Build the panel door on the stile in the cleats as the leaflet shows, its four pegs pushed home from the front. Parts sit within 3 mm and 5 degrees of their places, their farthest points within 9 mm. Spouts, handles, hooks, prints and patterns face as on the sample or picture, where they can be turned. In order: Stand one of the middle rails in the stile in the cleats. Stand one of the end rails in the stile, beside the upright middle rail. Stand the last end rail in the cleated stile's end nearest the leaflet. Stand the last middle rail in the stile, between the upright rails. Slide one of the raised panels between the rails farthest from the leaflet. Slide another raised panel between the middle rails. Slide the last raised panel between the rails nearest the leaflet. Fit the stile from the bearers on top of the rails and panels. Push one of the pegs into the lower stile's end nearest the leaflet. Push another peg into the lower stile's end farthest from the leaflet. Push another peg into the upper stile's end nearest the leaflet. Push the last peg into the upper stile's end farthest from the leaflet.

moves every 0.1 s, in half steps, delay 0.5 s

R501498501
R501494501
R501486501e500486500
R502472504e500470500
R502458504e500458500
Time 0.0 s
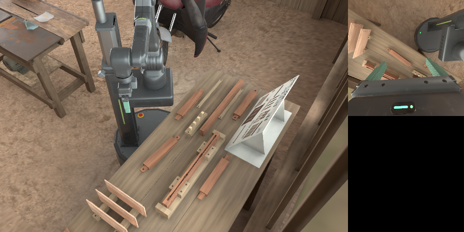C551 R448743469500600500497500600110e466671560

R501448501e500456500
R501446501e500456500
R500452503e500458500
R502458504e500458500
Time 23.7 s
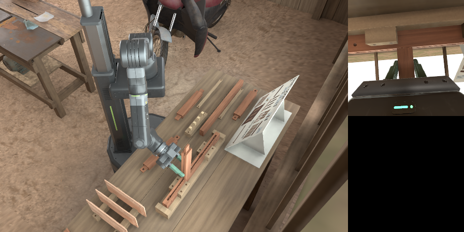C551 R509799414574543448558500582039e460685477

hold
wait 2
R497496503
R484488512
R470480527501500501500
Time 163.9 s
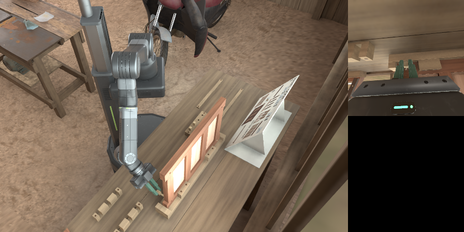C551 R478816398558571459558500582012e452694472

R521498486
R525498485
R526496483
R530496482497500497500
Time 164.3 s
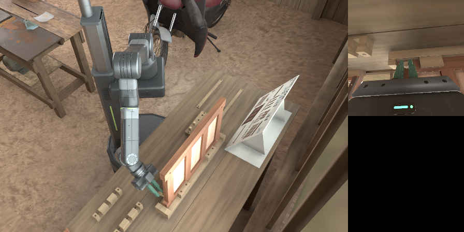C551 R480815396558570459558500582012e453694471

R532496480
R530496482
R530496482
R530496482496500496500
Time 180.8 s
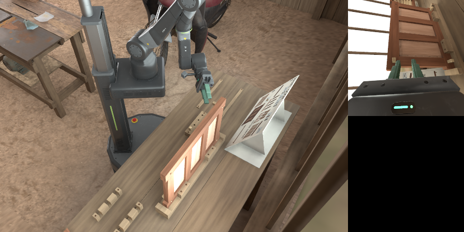C551 R534764483511524404471594520030e516660536

R482540505521502530500
R480540504521500530500
R479542505523500529500
R479542505523500529500
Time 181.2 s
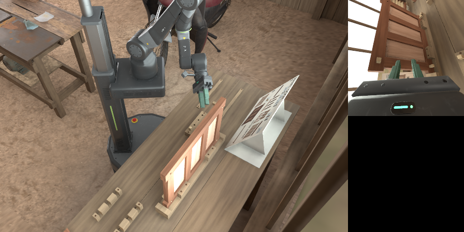C551 R531771484504538408453582531030e516659536

R480542504523500529500
R479540502523500529500
R479538502524500530500
R478536504523498532500
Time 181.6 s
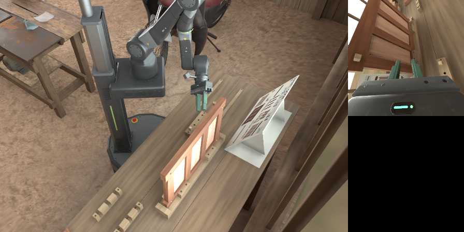C551 R527780485494552415436564543030e517661536

R476536502521498530500
R475538504521498530500
R478542504521500527500
R479548505517500523500
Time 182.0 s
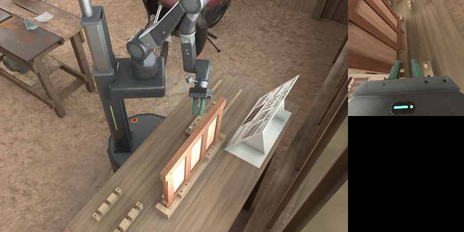C551 R523789485481563424425540552030e520664534

R485544505512498516500
R492534503508498510500
R496520502
R496512502
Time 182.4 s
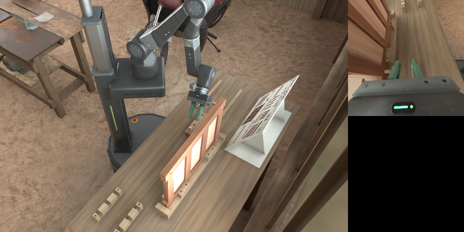C551 R518798485467569435418513555030e526669532

hold
R499502501
hold
R499498501
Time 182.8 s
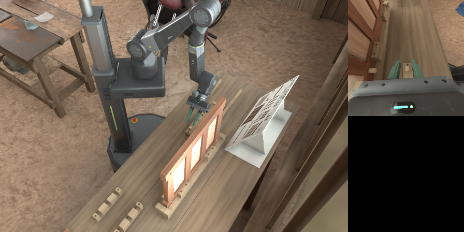C551 R516807486460570440417500555030e531676529

hold
R497510503500502500500
R497530503
R500538503500502500500
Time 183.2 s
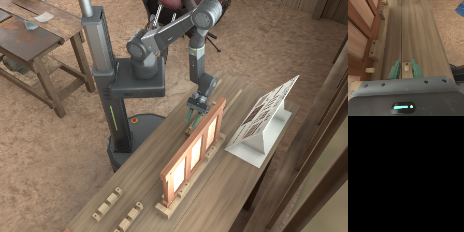C551 R516808486460570440417500555030e531677528

R500532503500502500500
R499520504500502500500
R497512503
R499506501
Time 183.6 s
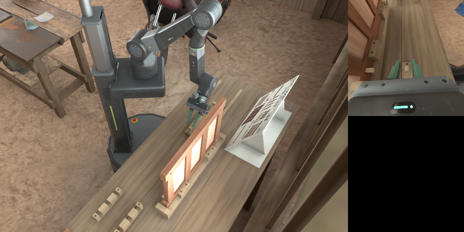C551 R516810486460570441417500556030e533680527

hold
hold
hold
R499498501500500500470
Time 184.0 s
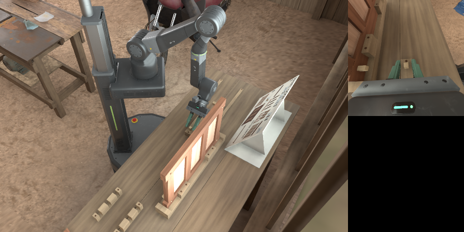C551 R516816486459570441418500557030e536685526

hold
hold
hold
hold
hold
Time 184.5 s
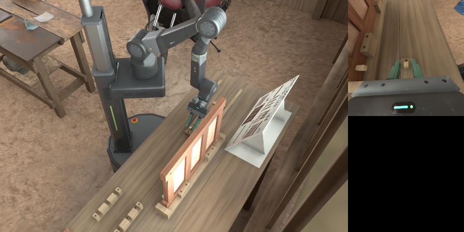C551 R516816486459570441418500557030e536685525

R497488503
R497468503
R496448499500502497500
R494438495501504496500
R488438484502512491500
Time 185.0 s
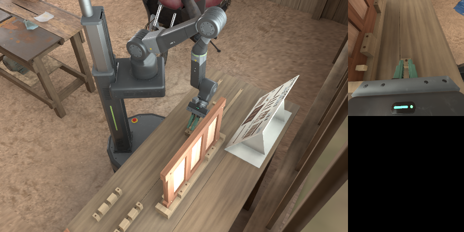C551 R516816486459570441418500557012e536685525

R483444468506520484500
R478452456509524478500
R477460451509526476500
R474466452509526476500
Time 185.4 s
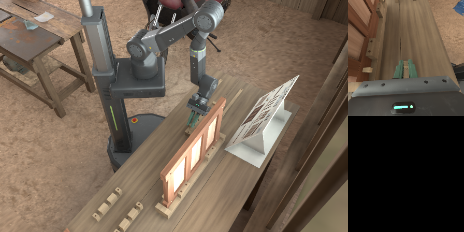C551 R515807486459571442419501558012e530676528

R475468450507526474500
R475468450505526474500
R475468450505526474500
R474470449503524473500
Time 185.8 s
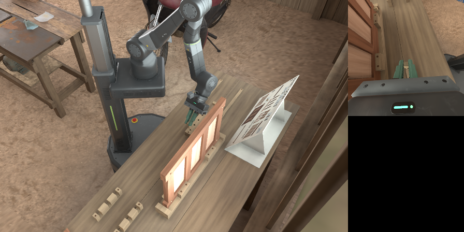C551 R511797477462580454430508571012e515664525

R474470449503524473500
R474470449503524473500
R475470450503524473500
R475470450502524472500
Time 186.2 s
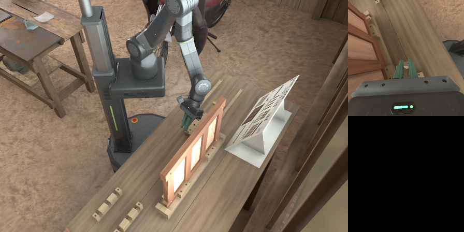C551 R506790466470589465448516584012e502657522

R475470450502524472500
R474470449502524472500
R474470449502524472500
R475470447502524472500
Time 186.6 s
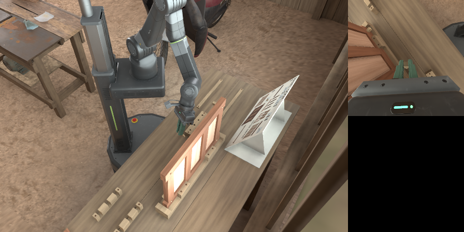C551 R501784454483594471468522592012e491654520

R474468446500524470500
R472468447500524470500
R472468450500522470500
R475468450503522470500
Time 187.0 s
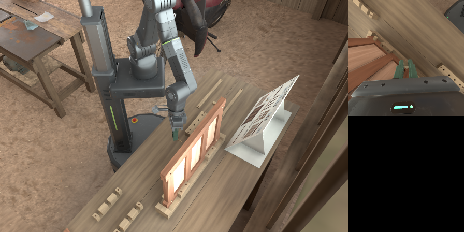C551 R495778443499597474490526596012e482652517

R475468450501522469500
R474470452501520469500
R474472454501520469500
R475472453501520469500
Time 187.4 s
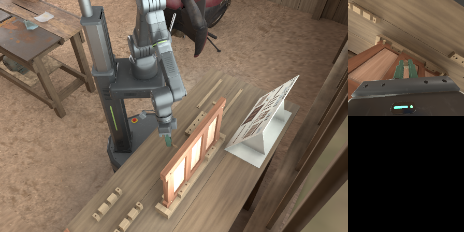C551 R489771431516595473512525596012e474651514

R474472452500520467500
R472470450500520467500
R472470450499520469500
R477470451497518470500
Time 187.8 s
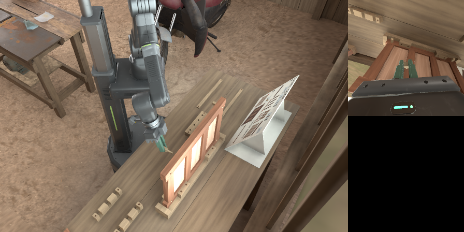C551 R484765420533590471532518593012e466653510

R485474454497514473500
R493480461499512480500
R503486470499508486500
R509494484
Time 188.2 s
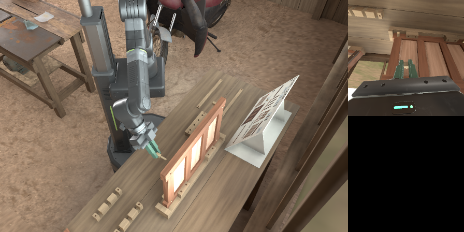C551 R478759409548580465549508587012e459656505

R508498491
R506498497500500500500
hold
hold
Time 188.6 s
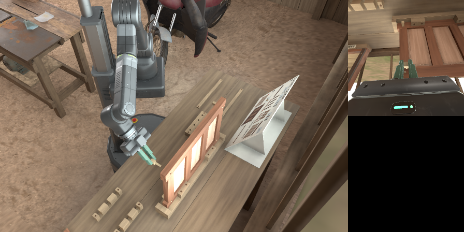C551 R476755400557571459557501582012e455659501

hold
hold
R503498503
R504498504
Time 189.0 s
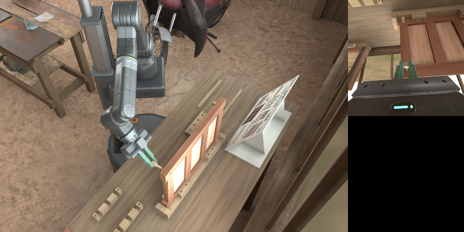C551 R477755399558571459558500582012e455659500

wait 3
R507496495
R512492490
R515492489
R517494491
R518496489501500501500
R521496486503498506500
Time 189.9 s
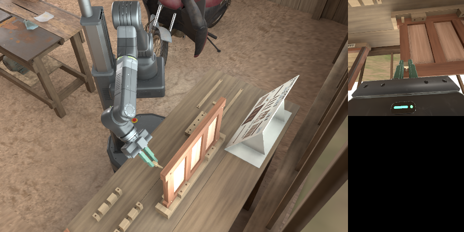C551 R477754399558571459558500582012e455659500

R523496483503498506500
R525498485502500504500
R523500486500500503500
R528500485500500500500
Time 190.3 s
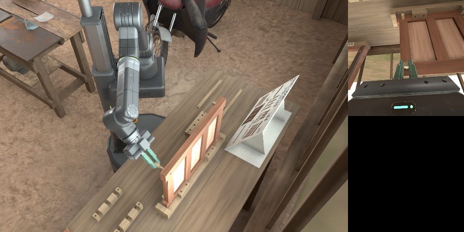C551 R480753396558571460558500582012e457660498

R529502483
R532502483
R530502482
R530502482
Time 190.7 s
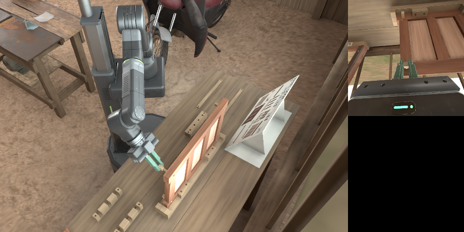C551 R484753393555574462557500582012e460662496

R532502483
R530504484
R526504486
R522504488
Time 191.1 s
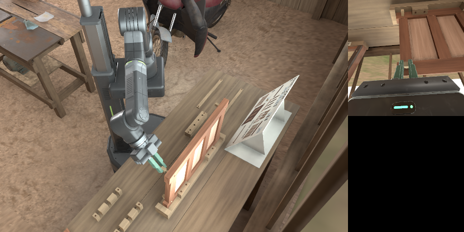C551 R487753391555575463556500583012e461664495

R513502495
R502502504
R495500509496502496500
R488500513495502493500
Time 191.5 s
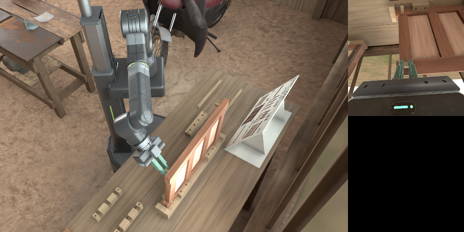C551 R489753389554575463557500582012e463665494

R486500515
R486500515497502497500
R492500512497502497500
R495500509
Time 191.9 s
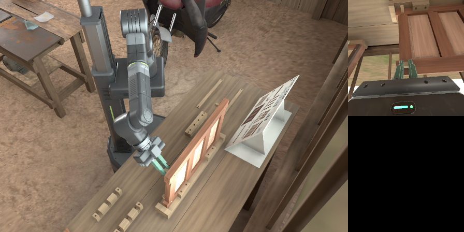C551 R488753390555574462557500582012e462664495

hold
hold
hold
R493500507499500499500
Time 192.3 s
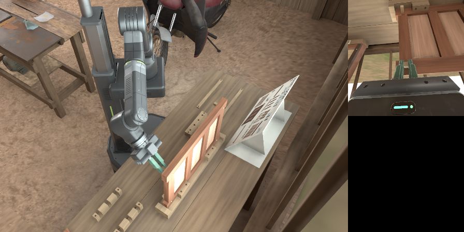C551 R486753392557571459558500581012e459662497

R489500512497500497500
R486500512497500497500
R489500512500502497500
R492500509
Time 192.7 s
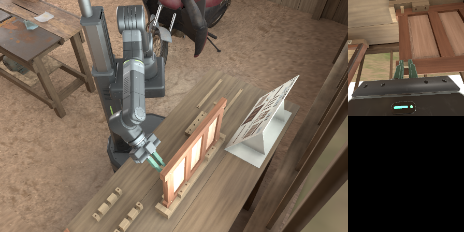C551 R485753392558571459558500581012e459662497

R499500504
R506498500500498503500
R510498495502498504500
R513498495502498504500
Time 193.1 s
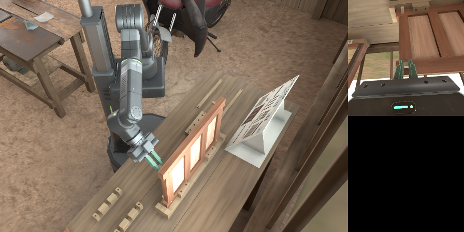C551 R483753394559568457558500581012e457661498

R511498494502498504500
R508498497
hold
hold
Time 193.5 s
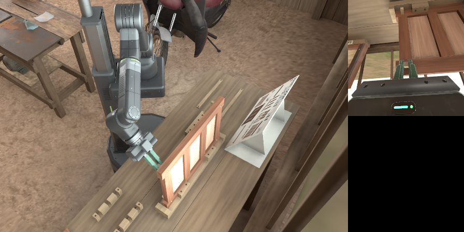C551 R483753394559569457559500581012e458661498

hold
R507498498501500501500
R513498495503498503500
R515498492503498503500
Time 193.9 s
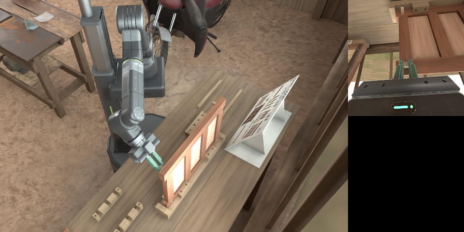C551 R485753393558571459558500582012e459662497

R514498494502498504500
hold
hold
R496500507499500499500
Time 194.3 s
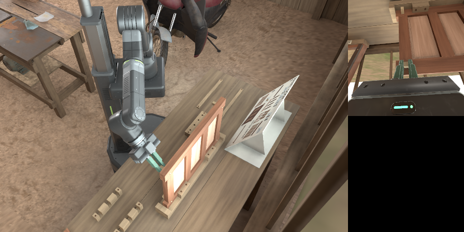C551 R486753392557572460558500582012e459662496

R489500512498502496500
R489500512498502496500
R493500507
R499500504499500499500
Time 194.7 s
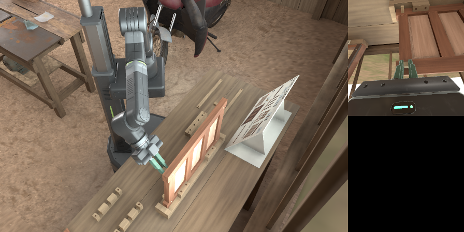C551 R487753391556573461557500582012e461663496

hold
hold
hold
R499498504
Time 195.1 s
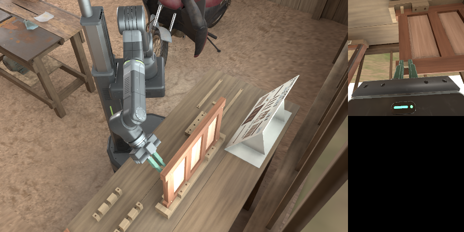C551 R485753392557571459558500581012e459662496

R497498506
hold
hold
hold
R500500503500500500518
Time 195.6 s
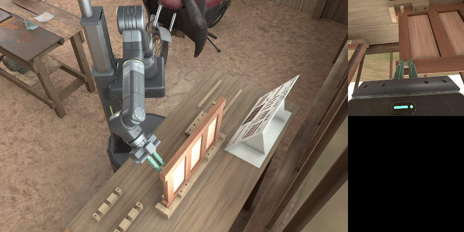C551 R485753393558571459558500581012e459662497

hold
hold
hold
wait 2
R495490506
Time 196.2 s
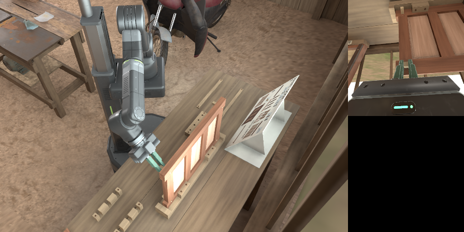C551 R485753393558571459558500581015e459662497

R482476516
R466462528
R452452538
R444450544
R438450547
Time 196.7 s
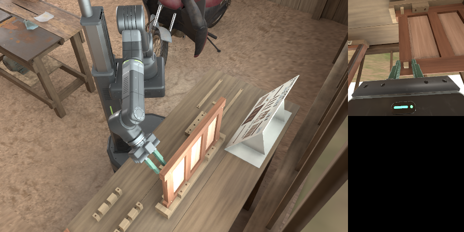C551 R484753393558571459558500581030e458661497

R440456545
R448462539
R462470530
R477480519
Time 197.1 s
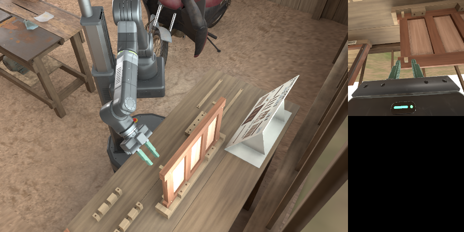C551 R475744400558571459558500581030e454655505

R489490512
R495494509
R497494506
hold
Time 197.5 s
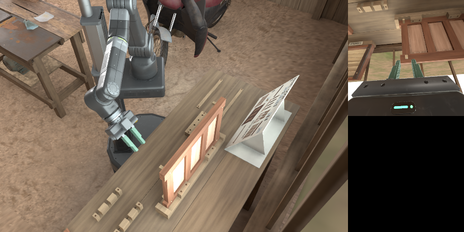C551 R462735409558571459558500581030e450650513

hold
hold
hold
hold
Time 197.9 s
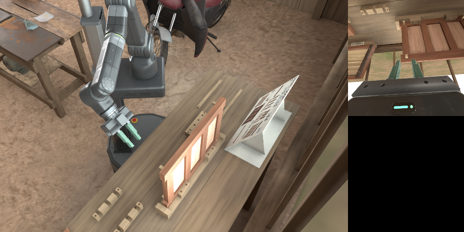C551 R461734410558571459558500581030e449649515

hold
hold
hold
hold
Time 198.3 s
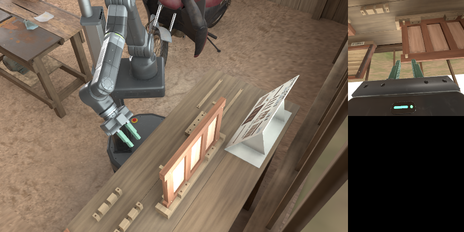C551 R461734410558571459558500581030e449649515

hold
hold
hold
hold
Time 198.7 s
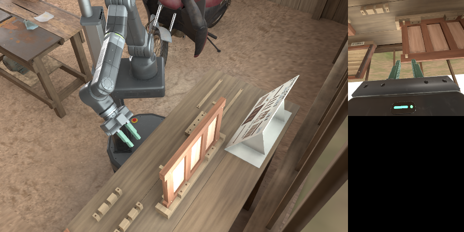C551 R461734410558571459558500581030e449649515

done
